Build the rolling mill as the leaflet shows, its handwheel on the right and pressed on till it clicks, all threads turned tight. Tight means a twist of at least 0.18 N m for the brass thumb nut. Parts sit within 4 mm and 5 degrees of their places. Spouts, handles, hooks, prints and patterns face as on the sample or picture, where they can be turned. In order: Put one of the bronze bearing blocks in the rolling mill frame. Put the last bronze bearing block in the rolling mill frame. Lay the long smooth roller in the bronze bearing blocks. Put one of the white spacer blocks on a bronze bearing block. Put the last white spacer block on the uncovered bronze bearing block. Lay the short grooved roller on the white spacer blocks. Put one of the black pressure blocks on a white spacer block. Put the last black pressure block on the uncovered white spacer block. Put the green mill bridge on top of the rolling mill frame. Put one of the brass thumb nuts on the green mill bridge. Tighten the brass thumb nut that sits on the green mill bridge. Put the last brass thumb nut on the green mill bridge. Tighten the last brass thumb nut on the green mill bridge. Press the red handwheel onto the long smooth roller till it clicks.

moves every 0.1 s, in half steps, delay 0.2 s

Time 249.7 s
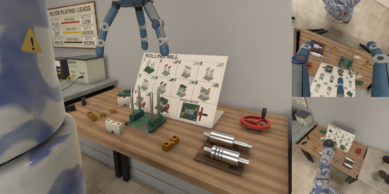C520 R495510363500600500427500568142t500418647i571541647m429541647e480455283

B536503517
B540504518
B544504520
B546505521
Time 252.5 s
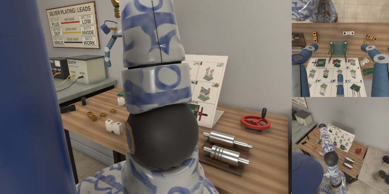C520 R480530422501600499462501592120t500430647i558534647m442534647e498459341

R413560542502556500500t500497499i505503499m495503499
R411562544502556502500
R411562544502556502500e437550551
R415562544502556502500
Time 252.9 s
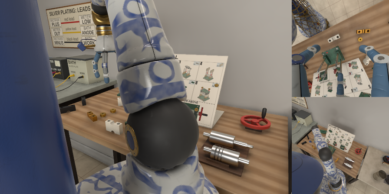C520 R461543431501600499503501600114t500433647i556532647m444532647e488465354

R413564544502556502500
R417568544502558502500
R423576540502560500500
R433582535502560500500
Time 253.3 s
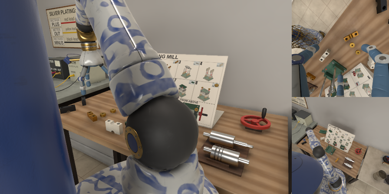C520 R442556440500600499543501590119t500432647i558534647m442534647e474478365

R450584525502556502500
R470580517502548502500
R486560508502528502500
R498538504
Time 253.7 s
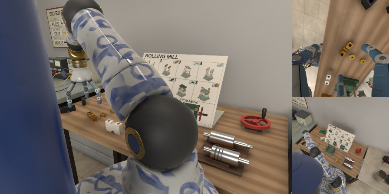C520 R430574446501600499576500565119t500432647i558534647m442534647e464494374

R502518500
hold
hold
hold
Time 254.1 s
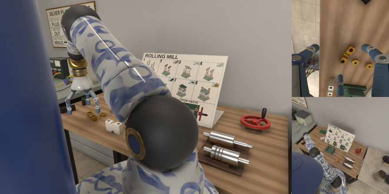C520 R429581446500600500581500559119t500432647i558534647m442534647e462498375

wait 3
R498510500t500507500i496497500m504498500
R496522502t500512500i491495500m509495500
R496536502t500512500i490494500m510494500
R498542500i490494500m510494500
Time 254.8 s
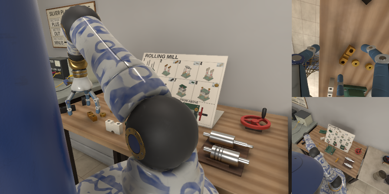C520 R428583446500600500581500559114t500436647i556532647m444533647e461498375

R500536500t500504500i490494500m510494500
R500524500t500503500i491495500m509495500
R500510500t500505500i496498500m504498500
Rt500507500i500501500m499501500
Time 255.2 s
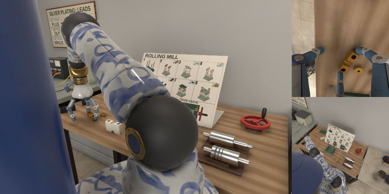C520 R428590447500600500581500559088t500446647i544525647m455525647e460502377

Rt500498500i496498500m504499500
Rt500503500i486493498m514493498
Rt500511499i476487495m524487495
Rt500519497i470484491m530483491
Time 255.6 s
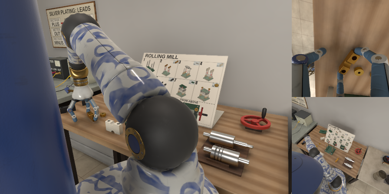C520 R428591447500600500581500559084t500449647i543524647m456525647e460502377

hold
Rt500494501i498507501m503506501
Ri498511501m503510501
Ri497512501m504511501
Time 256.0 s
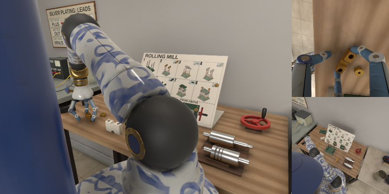C520 R428591447500600500581500559065t500467644i541513646m458514645e460502377

hold
Ri495504500m506504500
Rt500499500i494502500
Ri493500499m507501499
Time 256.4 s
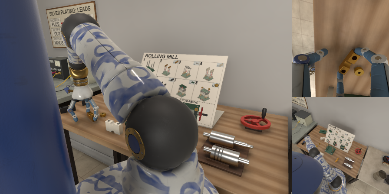C520 R428591447500600500581500559081t500455647i543525647m457525647e460502377

Ri492499499m507500499
Ri492498499m508499499
R500492500500502500500i491497499m509498499
R502478500500506500500i491496499m509497499
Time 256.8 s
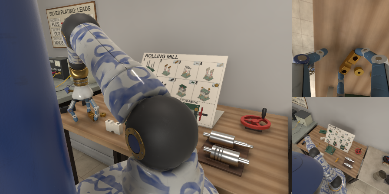C520 R428591447500600500581500559082t500454647i543527647m457527647e460502377

R514458500500516500500i490496499m510496499
R538436497500534500500i489496499m511496499
R562424497500548500500m511496499
R578424494500554500500i488496499m512496499
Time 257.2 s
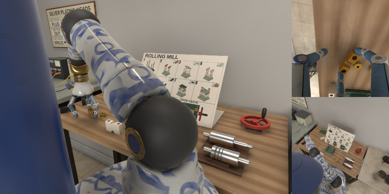C520 R430585447500600500586500551080t500454647i543525647m457525647e461500376

R586430494500554498500
R588432494500552498500i487497499m513497499
R590432494500552498500m513497499
R590432494500554498500i486497498m514497498e526462477
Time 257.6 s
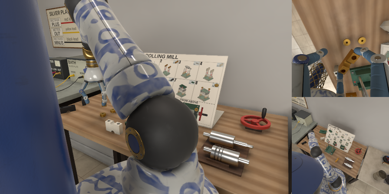C520 R447570446500600500599500515079t500454647i543523647m458523647e467487371

R590432496498554498500i485497498e524470482
R588432496498554500500m515497498
R584438496500550500500i484497498
R576446494500546498500m516497498
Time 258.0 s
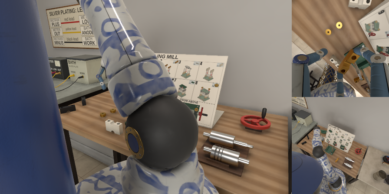C520 R466556445500600500597500475079t500454647i542523647m458523647e474479366

R558464495500538498500i483497498
R536486497498526498500m517497497
R516502500498514498500i482498497
Rm518497497
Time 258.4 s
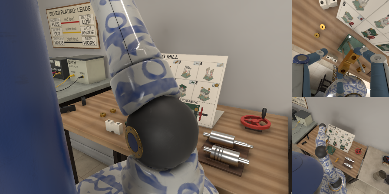C520 R480546444500600501584501446079t500454647i542523647m458523647e479474363

Ri481498497
R500500500500500500500m519497497
R500500500
Ri480497496m520497497
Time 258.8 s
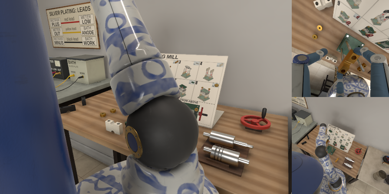C520 R481547444500600500582500443079t500454647i542523647m458523647e480474364

hold
Ri479497496
Rm521497496
Ri478498496
Rm522497496
R500502500
R500510500500498496500i477497496m523496496
R500520498
R498526498502498498500i476497495m524496495
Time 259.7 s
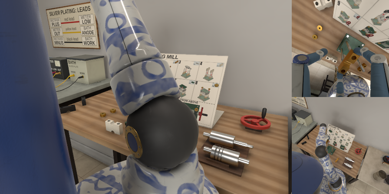C520 R481547444500600500582500443078t500454647i542523647m458523647e480474364

R500526500
R500528500498500498500m525496495
R500532500494500492500i475497495
R500540500490500484500m526496495
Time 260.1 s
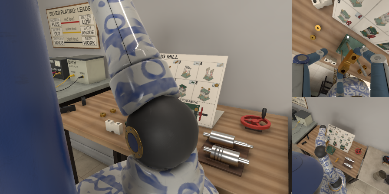C520 R481553444502600501583499444078t500454647i542523647m458523647e478475364

R498550502486500478500i474497495
R498562502481500474500
R498564502481500472500m527497494
R498558502483500474500i473498494m527497494
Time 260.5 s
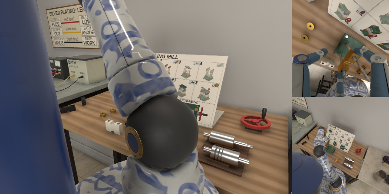C520 R481562444512599494582487444078t500454647i542523647m458523647e474481369

R500554500488500480500
R500552500494500490500i472497494m528497494
R502546500
R502534500i471497494m529497494
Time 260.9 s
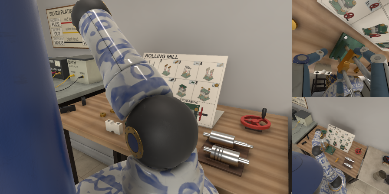C520 R481574445529594482578466447078t500454647i542523647m458523647e468495377

R502520500
R502510498m530497493
hold
Ri470498493
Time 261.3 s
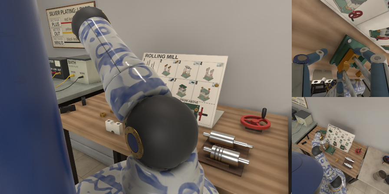C520 R481582445530594481577465447078t500454647i542523647m458522647e466499379

Rm530497493
Rt500494500i474501495m526501495
Rt500489500i479504497m520504497
Rt500484500i486509499m514509499
Rt500484500i492512501m508512501
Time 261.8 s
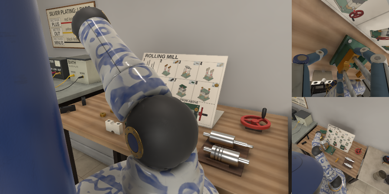C520 R481582444530594481577465447079t500453647i542523646m458523646e466499379

Rt500489500i496513501m504513501
R504498498i498511500m501512501
Ri501508500m500511500
Ri504505499m498508499
